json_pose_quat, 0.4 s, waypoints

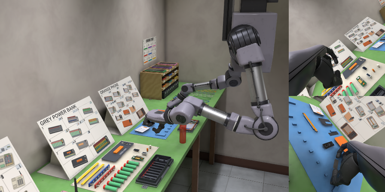R 422 -457 -3, 0 0 -100, 97 25 0, 21, tips 15 21 108, 23 71 109, 5 44 74, -11 40 66, -27 38 59. L 428 230 203, 45 -21 -87, -79 36 -50, 10, tips 16 -29 108, 22 -64 110, 5 -43 74, -11 -40 66, -27 -37 59. Base. Camera 144 1484 758, 23 -93 -30, -97 -23 -2
{"right": {"position": [0.422, -0.457, -0.003], "rotation": [0.002, 0.614, 0.789, -0.001], "gripper": 0.021, "thumb": [0.015, 0.021, 0.108], "index": [0.023, 0.071, 0.109], "middle": [0.005, 0.044, 0.074], "ring": [-0.011, 0.040, 0.066], "little": [-0.027, 0.038, 0.059]}, "left": {"position": [0.428, 0.230, 0.203], "rotation": [0.138, -0.520, 0.814, -0.220], "gripper": 0.010, "thumb": [0.016, -0.029, 0.108], "index": [0.022, -0.064, 0.110], "middle": [0.005, -0.043, 0.074], "ring": [-0.011, -0.040, 0.066], "little": [-0.027, -0.037, 0.059]}, "base": [0.000, 0.000, 0.000]}

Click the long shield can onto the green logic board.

{"right": {"position": [0.421, -0.457, -0.004], "rotation": [0.001, 0.614, 0.789, -0.002], "gripper": 0.014, "thumb": [0.016, 0.026, 0.108], "index": [0.022, 0.066, 0.109], "ring": [-0.012, 0.040, 0.066]}, "left": {"gripper": 0.011, "thumb": [0.015, -0.028, 0.108], "index": [0.023, -0.064, 0.110], "ring": [-0.012, -0.040, 0.065], "little": [-0.027, -0.038, 0.059]}}
